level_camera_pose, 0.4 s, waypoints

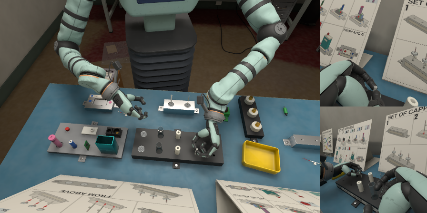R -49 510 365, 81 56 18, 22 0 -98, 18, tips 13 18 91, 14 61 91, 5 37 63. L 106 566 234, -72 55 -41, -50 0 87, 0, tips 15 -31 90, 16 -46 92, 5 -36 60. Camera 618, -1 81 59, 100 1 0
R488627341581556518522500402018t500500500i500500500m500500500 L527642308428555459450500587000t500500500i500500500m500500500

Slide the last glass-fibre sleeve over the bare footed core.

Rt500500501m500499500 L527632321i500501500
